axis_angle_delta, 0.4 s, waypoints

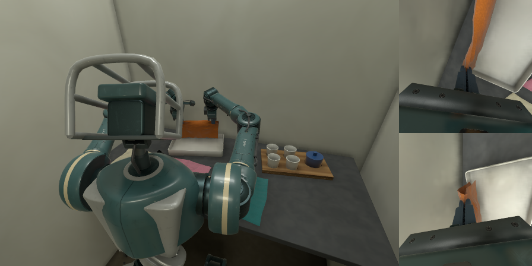R 675 -82 144, 42 3 -91, -91 -8 -42, 2. L 659 106 146, 42 3 -91, -90 -6 -42, 2. Base. Camera -318 -241 635, 85 21 -49, 21 -98 -6

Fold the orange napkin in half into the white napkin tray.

right position: -1.3 -0.3 -2.3; rotation: -0.38 0.34 0.86 0.2; gripper: 0.0
left position: -1.3 -0.3 -2.3; rotation: -0.45 0.75 0.48 0.2; gripper: 0.0
base: 0.0 0.0 0.0
